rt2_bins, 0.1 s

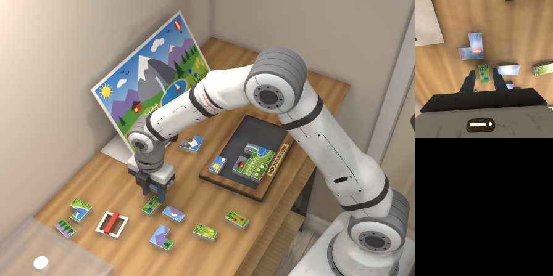R 563 188 46, 0 0 -100, -98 -18 0, 39. Base. Camera -88 724 1136, 45 -52 -73, -75 -66 0

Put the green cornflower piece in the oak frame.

0 128 128 123 128 128 126 165 128 128 128
